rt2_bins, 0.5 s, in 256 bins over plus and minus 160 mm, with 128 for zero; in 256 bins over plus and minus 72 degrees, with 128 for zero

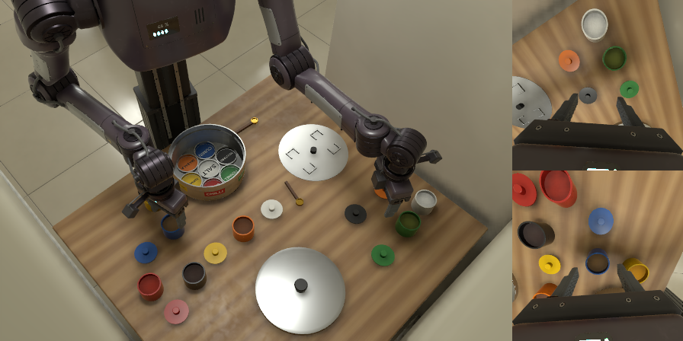R 301 -156 948, -1 0 -100, -88 -47 1, 72. L 525 320 981, 0 0 -100, 95 -30 0, 72. Base. Camera 907 -237 2016, -48 26 -84, 47 88 0

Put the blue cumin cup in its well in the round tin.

0 127 129 88 128 128 128 88 128 128 128 128 128 128 88 128 128 128
